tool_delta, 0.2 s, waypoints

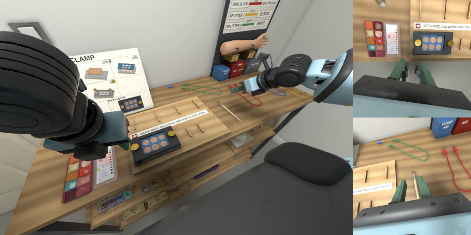R 278 304 472, -30 71 63, 90 -2 44, 30. L -154 262 150, -6 97 25, 98 1 22, 40. Base. Head -24 46. Camera 440, 0 72 69, 100 0 0

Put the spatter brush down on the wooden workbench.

done
